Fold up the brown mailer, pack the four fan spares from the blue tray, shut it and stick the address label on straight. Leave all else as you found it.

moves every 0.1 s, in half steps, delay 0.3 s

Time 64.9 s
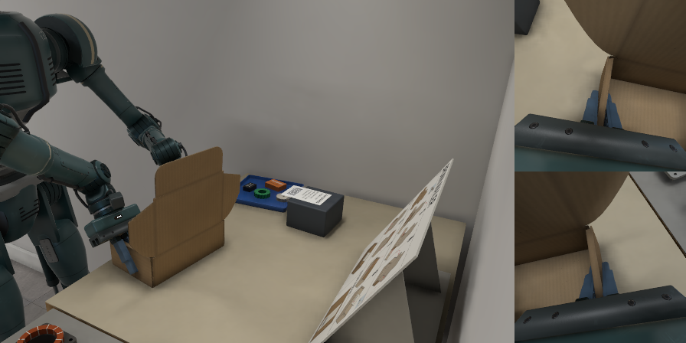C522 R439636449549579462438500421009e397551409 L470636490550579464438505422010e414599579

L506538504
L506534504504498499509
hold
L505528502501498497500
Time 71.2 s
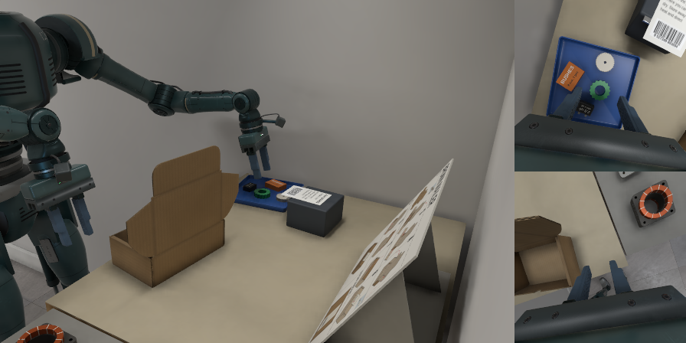C522 R416609435525596491438509422034e361532382 L504624556524597490463500407065e426579597

L500554496
L501558497
L501546497
L501538497
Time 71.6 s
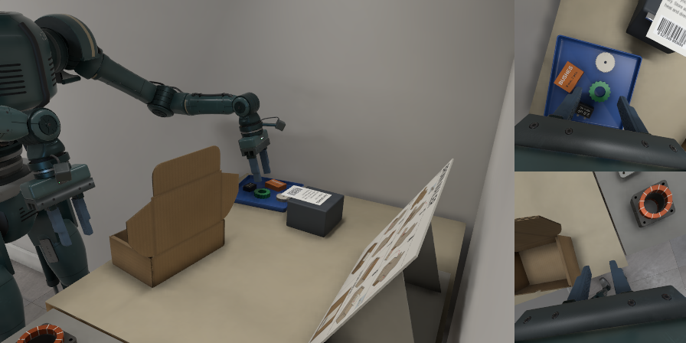C522 R416609435525596491438509422034e361532382 L504628555524597490463500407065e426580597

L500532500
L500520500
hold
hold
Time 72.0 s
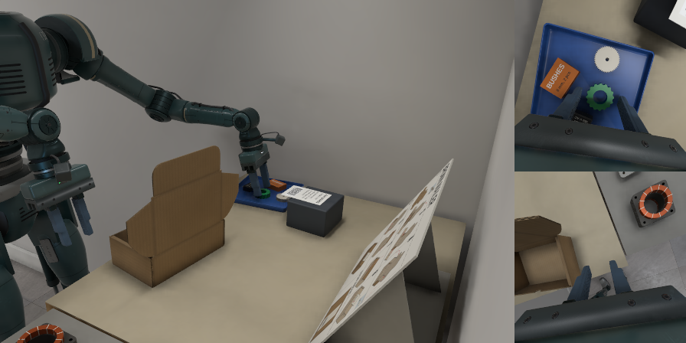C522 R416609435525596491438509422034e361532382 L505638555524596490463500407065e425583594

hold
L500498500500500500460
L500500500500500500460
L500500500500500500460
L500500500500500500460
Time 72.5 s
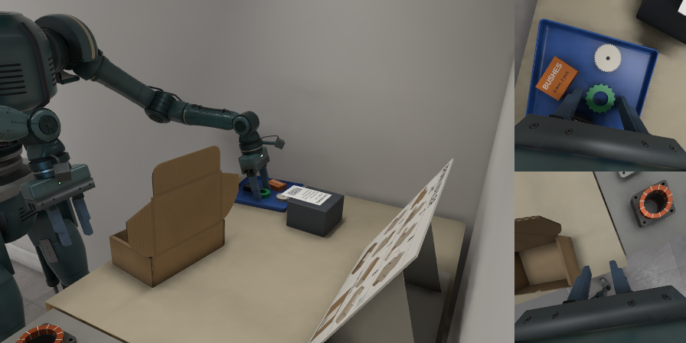C522 R416609435525596491438509422034e361532382 L505639555524596490463500407065e424584594

L500500500500500500490
L500500500500500500490
L500480500500500500490
L500448500e508478516
L500418500
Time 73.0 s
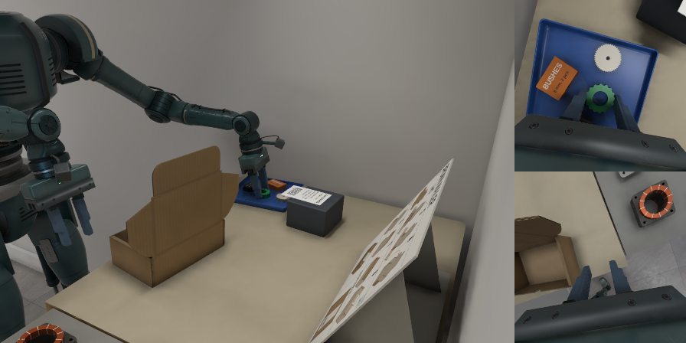C522 R416609435525596491438509422034e361532382 L505639555524596490463500407047e424584594

L497400497
L485406478498502501500
L470426449500504500500
L458452424501506502500
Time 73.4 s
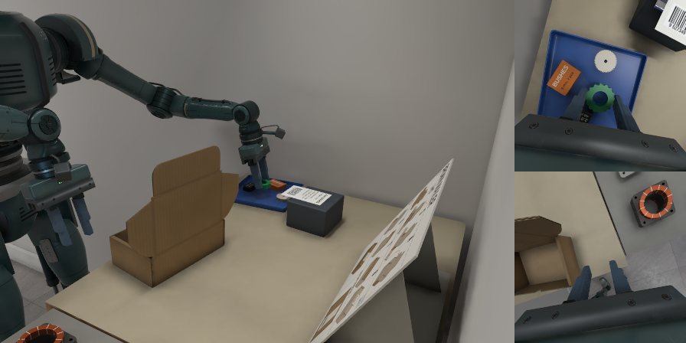C522 R416609435525596491438509422034e361532382 L505626555525596490463500407047e426578597

L451478410501508502500
L448496407500508500500
L447502405500508500500
L447502405500508500500
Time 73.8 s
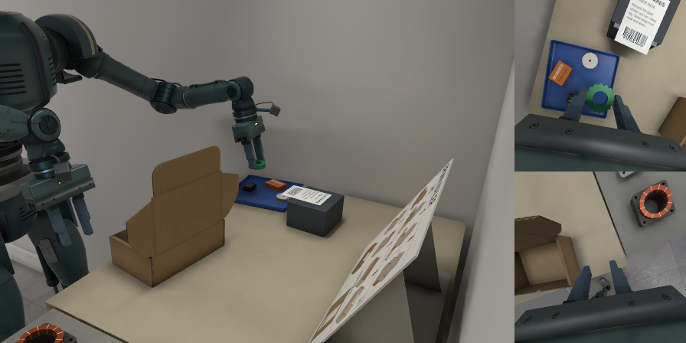C522 R416609435525596491438509422034e361532382 L499612545524596489460500408047e428577595

L447500405498508501500
L446500403498510501500
L445500405501510502500
L447500405501508502500
